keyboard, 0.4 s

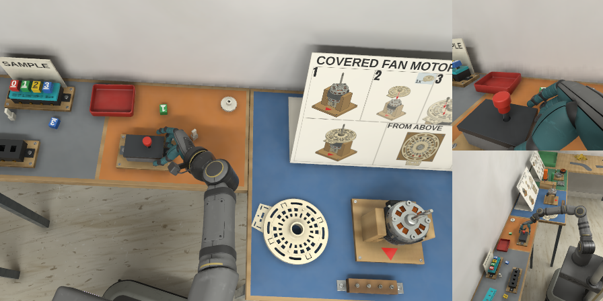R -128 913 370, -77 64 3, 4 -1 100, 48, tips 13 -2 104, 13 81 106, 5 36 63. Base. Camera 959, 4 93 37, 100 -4 0

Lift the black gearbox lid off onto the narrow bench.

> f1 x6 thumb 0 7 0 index 1 -3 0
